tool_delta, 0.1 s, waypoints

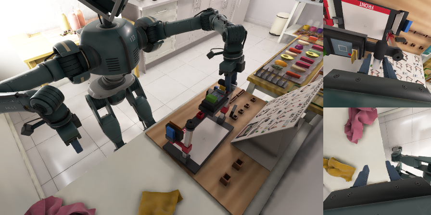R -298 527 342, 0 100 0, -67 0 74, 48. L 288 468 586, 17 97 -16, 69 0 73, 33. Base. Camera 1544, 0 71 70, 100 0 0

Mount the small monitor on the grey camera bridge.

R500500500 L500500489500500500507 B500500500
